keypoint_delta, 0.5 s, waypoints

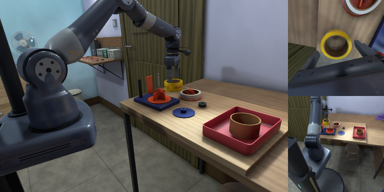R 140 250 943, 0 100 0, -42 0 -91, 110. Base. Camera 1134, -3 34 94, 100 8 0

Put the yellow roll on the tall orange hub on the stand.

R501515500497500496501500504 B500500500
